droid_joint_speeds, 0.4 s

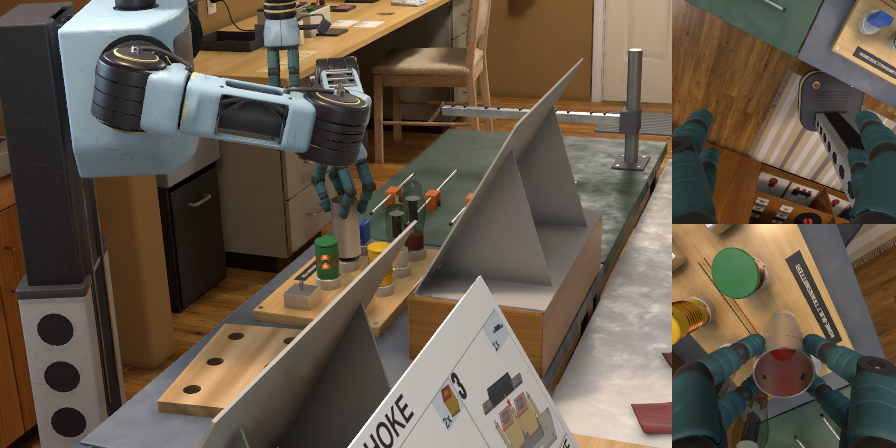R joints 75 2 -90 94 -105 91 147, 367 79 136, 0 0 -100, -58 82 0, 29, tips 19 -22 130, 19 23 131, -19 22 131, -19 -23 130. L joints 89 110 -70 146 -74 100 -53, 272 334 285, 0 0 -100, 0 -100 0, 112, tips 19 66 131, 19 -66 131, -19 -66 131, -19 66 131. Torso joints 758. Base. Camera 343 -1697 754, 0 94 -34, 100 -2 -5

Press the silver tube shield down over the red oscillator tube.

[-0.03, 0.05, 0.01, 0.04, 0.00, -0.04, -0.01, 0.87, 0.000, 0.000, 0.000, 0.000, 0.000, 0.000, 0.000, 0.000, 0.000, 0.000, 0.000, 0.000, 0.00, 0.00, 0.00, 0.00, 0.00, 0.00, 0.00, 0.00, 0.000, 0.000, 0.000, 0.000, 0.000, 0.000, 0.000, 0.000, 0.000, 0.000, 0.000, 0.000, 0.000, 0.000, 0.000, 0.000]
